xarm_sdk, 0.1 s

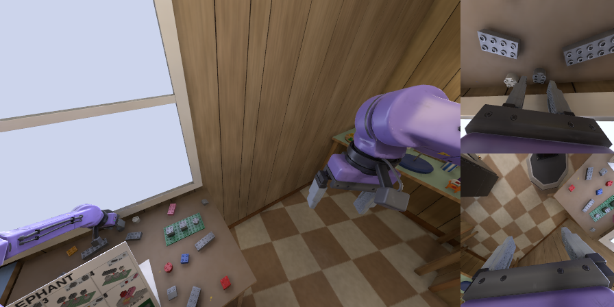R 373 -201 489, 0 0 -100, 0 100 0, 94. L 436 612 56, 29 9 -95, -30 95 -1, 43. Base. Camera 136 12 794, 78 10 -61, 13 -99 0
right.set_servo_cartesian([372.9, -200.7, 488.8, -180.0, 0.1, -179.9])
right.set_gripper_position(850)
left.set_servo_cartesian([435.8, 612.2, 56.3, -179.6, 17.9, -162.2])
left.set_gripper_position(385)
base.move(0.0, 0.0, 0.0)

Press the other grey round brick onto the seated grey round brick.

right.set_servo_cartesian([373.1, -201.1, 488.6, -180.0, 0.1, -179.9])
left.set_servo_cartesian([436.7, 620.1, 50.1, -180.1, 18.0, -159.8])
